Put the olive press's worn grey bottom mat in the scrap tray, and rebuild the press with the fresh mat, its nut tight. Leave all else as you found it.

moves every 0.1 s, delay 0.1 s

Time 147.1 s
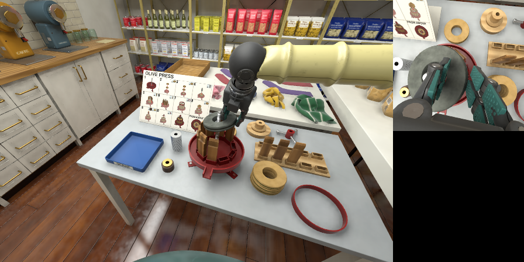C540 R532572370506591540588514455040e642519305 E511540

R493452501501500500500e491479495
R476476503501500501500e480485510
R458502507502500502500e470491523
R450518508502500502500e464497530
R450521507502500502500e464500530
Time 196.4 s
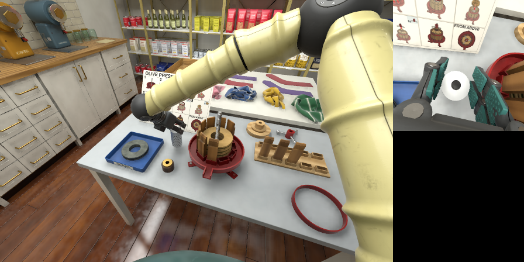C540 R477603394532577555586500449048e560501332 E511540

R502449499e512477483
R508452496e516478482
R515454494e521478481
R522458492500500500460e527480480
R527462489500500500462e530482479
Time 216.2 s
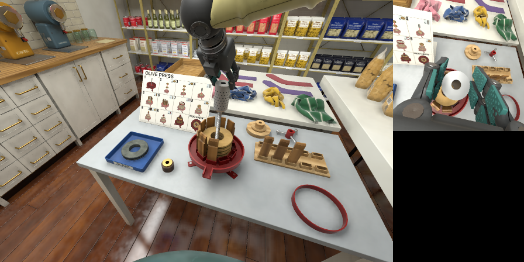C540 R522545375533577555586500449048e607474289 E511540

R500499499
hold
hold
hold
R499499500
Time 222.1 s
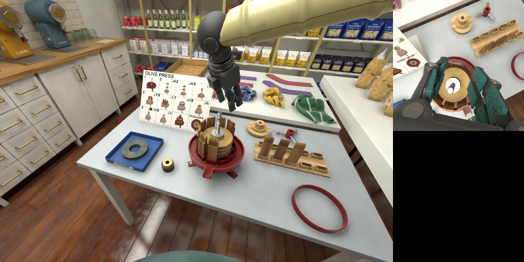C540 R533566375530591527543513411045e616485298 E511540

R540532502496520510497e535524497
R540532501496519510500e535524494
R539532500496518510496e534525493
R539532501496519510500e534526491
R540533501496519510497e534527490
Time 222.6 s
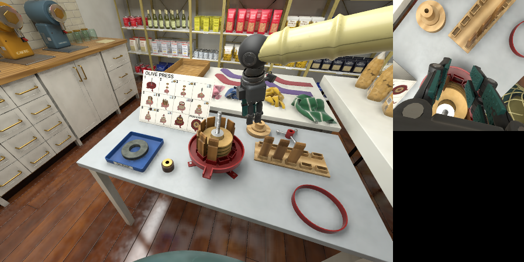C540 R555584376517598510506510401037e636499294 E511540

R539532502496519510500e533528489
R537530501497518509500e530527488
R531525501497515507500e525523488
R524519500498511506500
R513510501499506503500
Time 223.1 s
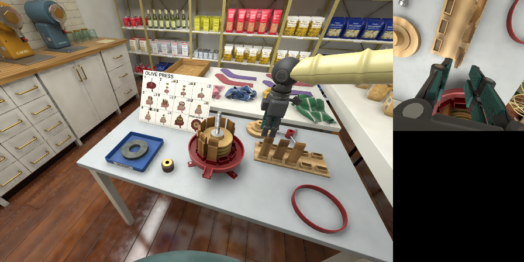C540 R575600377502600500472501404034e651513288 E511540

R503503500500502501497
R499500500500500500500
hold
hold
hold
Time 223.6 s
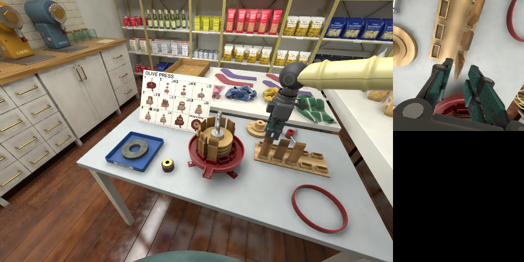C540 R577602377500600500469500405031e652513288 E511540

hold
hold
R500507499
R500514499
R500516500
R500514500
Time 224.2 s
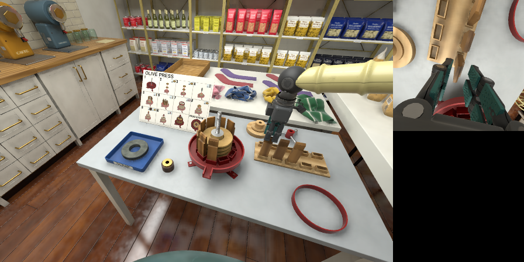C540 R577607377500600500469500405031e652515289 E511540

R500508500
R500502500
hold
R499500500500500500469
hold
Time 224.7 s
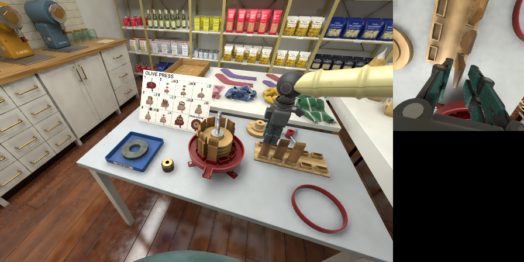C540 R577609377500600500469500405026e652515290 E511540

hold
hold
hold
R500499500
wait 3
R500488500e501498497
R500474500e501494493
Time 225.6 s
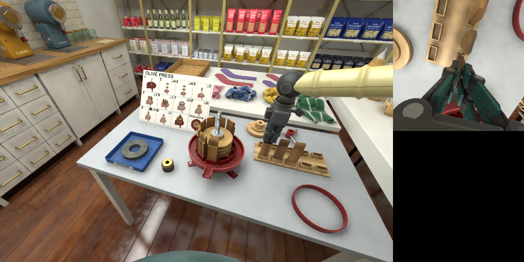C540 R578608377500600500469500405007e652515289 E511540

R499461500500497500500e499489491
R497454499500493500500e498486490
R490456494500489499500e497486491
R480463488501485500500
R468479482501485500500
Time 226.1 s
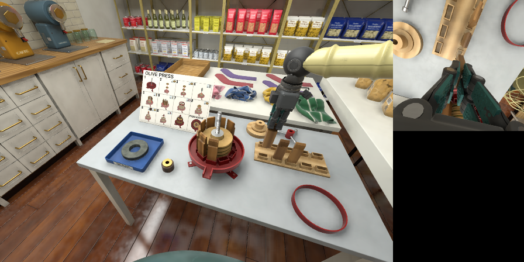C540 R575587375500600501481501402007e651508284 E511540

R459492477500486500500
R456499475500487500500e489493509
R456499474500487501500e489494509
R457499474500487501500e487492510
R457499474501487501500e485491511
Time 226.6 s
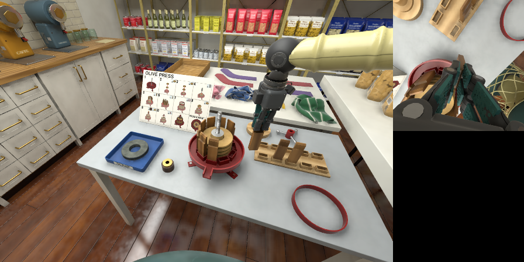C540 R552583362500600502508502400007e644503288 E511540

R456500474501487501500e484491512
R458500476500488501500e482492513
R465501487500491501500e482494515
R473502499500493501500e483497516
R483504509e487501515
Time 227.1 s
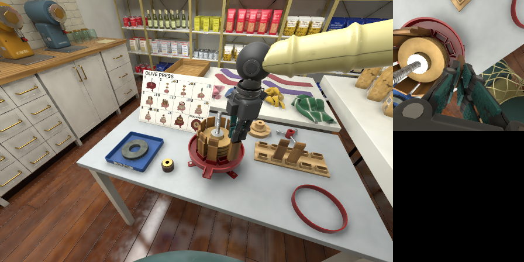C540 R531583351499600503529503404007e634498295 E511540

R491505514
R496503510
R499501503
hold
hold
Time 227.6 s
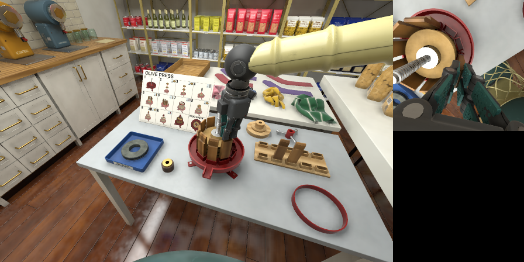C540 R527585356498600503531503405007e632499299 E511540

hold
R499502500
R499504499
R500505499
R500506500
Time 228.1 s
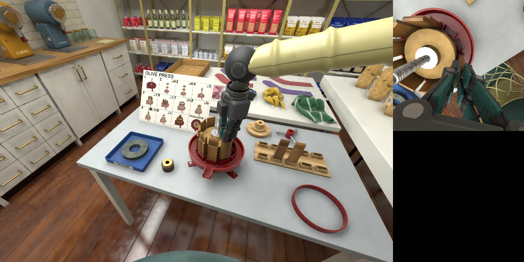C540 R527586355498600503531503405007e631499299 E511540

R500506500
R500505500
R500505500
R499506500
R499506500
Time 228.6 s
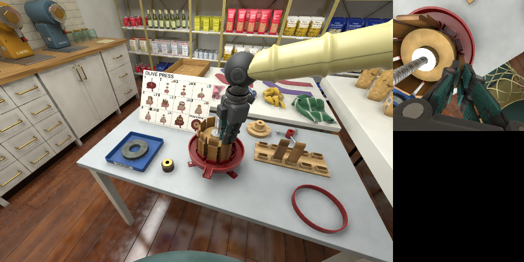C540 R527590356498600503531503405007e631500300 E511540

R499505500
R500505499
R500505499
R500504500e501505503
R500502500
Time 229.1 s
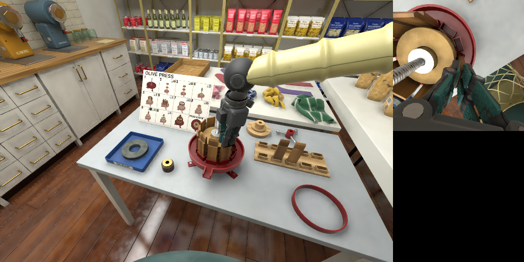C540 R527593356498600504531504405007e631501301 E511540

hold
hold
R499500500500500500516
hold
R500499500
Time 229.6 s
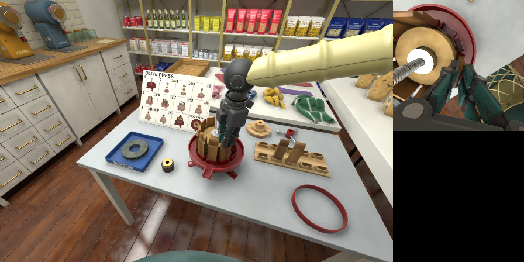C540 R527593356498600503531504405024e631502302 E511540

hold
hold
hold
hold
R500488500
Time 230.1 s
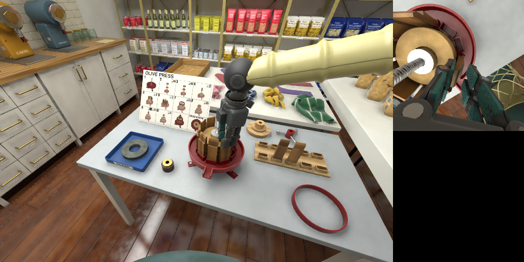C540 R527593356498600503531504405023e631502301 E511540

R503478501
R519482505499505500500
R537493509499510499503e522506483
R546502512499512499500e527511481
R548506513499512500500e526512481
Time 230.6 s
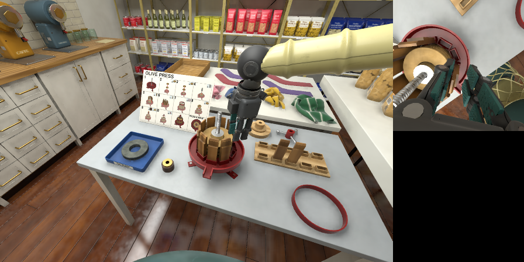C540 R541587359499600502519503402026e639502293 E511540

R548507513499512499500e525512480
R548507512500512499500e522511481
R549508513500513499500e521512481
R548507513499513499503e519512483
R547508513499512499500e518512484
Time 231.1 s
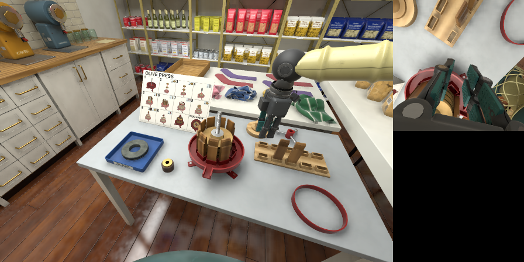C540 R568590367499600501495501400029e653510283 E511540

R547508513500512499500e516511485
R546512512499513499500e515512487
R541516511499513499500e512512491
R525520507500511499500e507509497
R510520502500508499503e502506502
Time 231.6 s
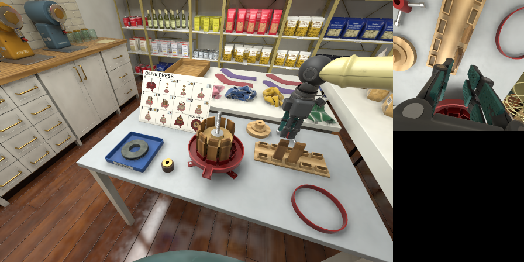C540 R591598372499600500472500404029e660517277 E511540

R501512500
R499504500
hold
hold
R499500500
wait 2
R501507499
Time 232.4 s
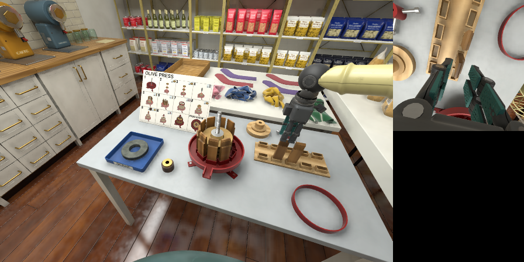C540 R591602373500600500469500405032e660517278 E511540

R502514499
R501517499
R500514500
R499508500
hold
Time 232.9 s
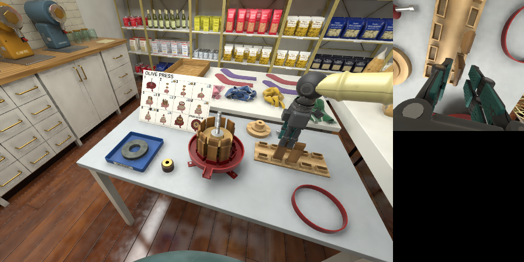C540 R592609372500600500469500405032e660519279 E511540

hold
R500499500500501500467
hold
hold
hold
